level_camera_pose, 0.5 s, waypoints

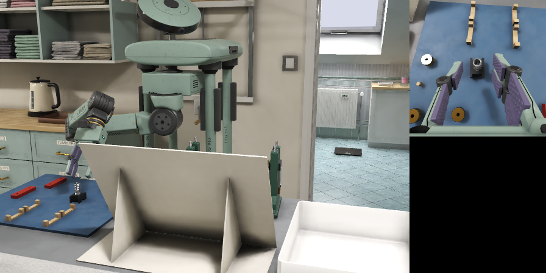R -382 405 1334, -16 74 -65, -97 0 24, 47. Base. Camera 1358, 0 22 98, 100 1 0
R405601583484574435403500524047 B500500500

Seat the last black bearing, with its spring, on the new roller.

R405614583485575435403500523047
